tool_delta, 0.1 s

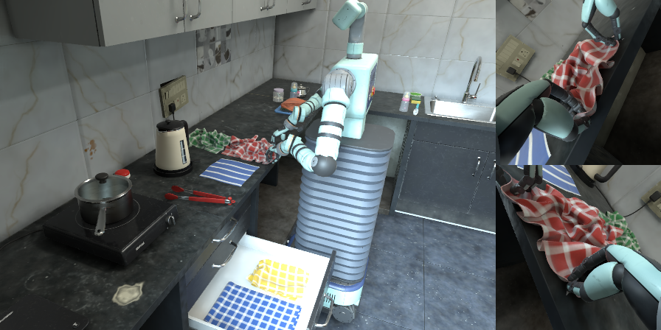R 177 764 1745, 0 100 0, -100 0 -5, 0, tips 13 36 103, 18 46 105, 4 45 104. L 135 769 1574, -16 97 20, 60 26 -75, 1, tips 15 -34 101, 17 -46 102, 3 -50 103. Base. Camera 1597, 1 45 89, 100 -2 0

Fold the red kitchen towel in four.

R500500500500500500500t503526485i499481491m500494497 L499501502499500500499t500488495i500506498m500501500
